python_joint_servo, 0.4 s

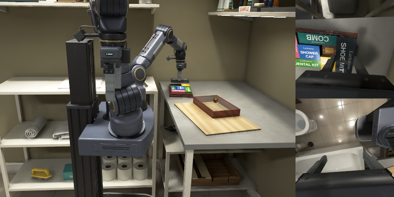R joints 60 -26 -13 94 -11 92 -75, 67 -482 329, 0 0 -100, 0 100 0, 110. L joints 39 38 -31 59 10 69 -65, 354 678 80, 0 0 -100, 2 100 0, 54. Torso joints 499. Base. Camera 177 -1148 531, -3 95 -32, 100 3 1
right.servo_j([1.054, -0.461, -0.219, 1.643, -0.200, 1.612, -1.310])
right.gripper.move(0.110)
left.servo_j([0.682, 0.666, -0.542, 1.029, 0.175, 1.202, -1.133])
left.gripper.move(0.054)
torso.move(0.499)
base.move(0.000, 0.000, 0.000)

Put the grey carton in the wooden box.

left.servo_j([0.698, 0.705, -0.528, 1.063, 0.186, 1.130, -1.140])
left.gripper.move(0.052)
